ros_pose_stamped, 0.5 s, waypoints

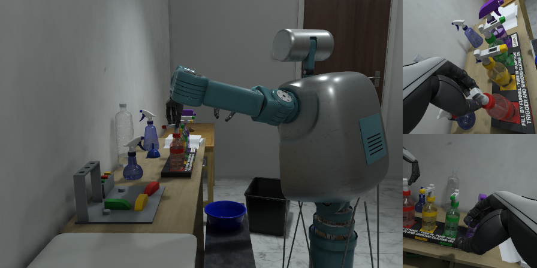R 578 -27 950, -4 64 -77, 81 47 35, 32, tips 15 24 124, 21 70 125, 4 71 125. L 543 300 968, 0 0 -100, -98 21 0, 12, tips 15 -32 124, 24 -58 126, 6 -58 125. Base. Camera -521 1212 1225, 69 -69 -21, -71 -71 -2
right_pose: {position: {x: 0.5784, y: -0.0275, z: 0.9503}, orientation: {x: -0.422, y: -0.840, z: -0.295, w: 0.172}}
right_gripper: {position: 0.0318}
right_thumb: {thumb_x: 0.0151, thumb_y: 0.0235, thumb_z: 0.1242}
right_index: {index_x: 0.0214, index_y: 0.0698, index_z: 0.1254}
right_middle: {middle_x: 0.0040, middle_y: 0.0707, middle_z: 0.1255}
left_pose: {position: {x: 0.5428, y: 0.3001, z: 0.9678}, orientation: {x: -0.629, y: 0.777, z: 0.000, w: 0.001}}
left_gripper: {position: 0.0117}
left_thumb: {thumb_x: 0.0151, thumb_y: -0.0315, thumb_z: 0.1243}
left_index: {index_x: 0.0244, index_y: -0.0582, index_z: 0.1259}
left_middle: {middle_x: 0.0058, middle_y: -0.0582, middle_z: 0.1248}
base: {forward: 0.0000, left: 0.0000, turn_left: 0.000}

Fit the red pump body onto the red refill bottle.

right_pose: {position: {x: 0.5781, y: -0.0276, z: 0.9505}, orientation: {x: -0.426, y: -0.839, z: -0.293, w: 0.171}}
right_thumb: {thumb_x: 0.0150, thumb_y: 0.0234, thumb_z: 0.1242}
right_index: {index_x: 0.0214, index_y: 0.0700, index_z: 0.1254}
right_middle: {middle_x: 0.0040, middle_y: 0.0707, middle_z: 0.1254}
left_pose: {position: {x: 0.5447, y: 0.2987, z: 0.9664}, orientation: {x: -0.251, y: 0.968, z: -0.001, w: -0.001}}
left_gripper: {position: 0.0000}
left_thumb: {thumb_x: 0.0173, thumb_y: -0.0512, thumb_z: 0.1176}
left_index: {index_x: 0.0220, index_y: -0.0476, index_z: 0.1221}
left_middle: {middle_x: 0.0054, middle_y: -0.0507, middle_z: 0.1213}
base: {forward: 0.0002, left: -0.0002, turn_left: 0.000}
